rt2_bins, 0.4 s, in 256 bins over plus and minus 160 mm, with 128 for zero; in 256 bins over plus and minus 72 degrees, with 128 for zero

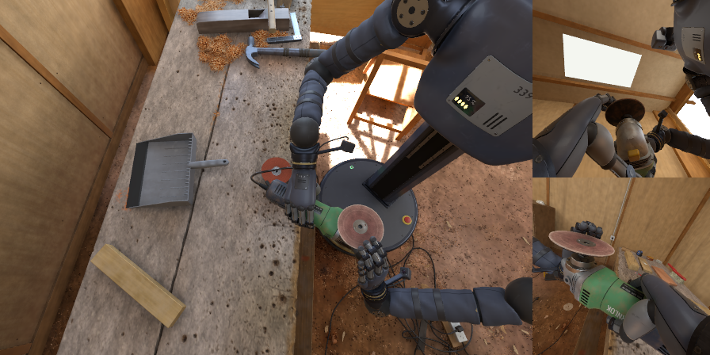R 468 -74 128, 7 44 -90, 81 50 31, 29, tips 24 23 122, 19 73 124, 4 63 123, -12 65 121, -28 70 109. L 435 35 172, -11 -97 21, -9 -20 -97, 96, tips 15 25 115, 21 -120 115, 4 -120 116, -12 -121 113, -29 -119 90. Camera 659 -17 793, -23 -31 -92, -77 63 -1

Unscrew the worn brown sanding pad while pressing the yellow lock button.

0 131 129 127 128 128 131 216 128 128 128 128 128 128 128 128 128 128 128 128 128 128 128 130 127 128 129 128 108 0 128 128 128 128 128 128 128 128 128 128 128 128 128 128 128
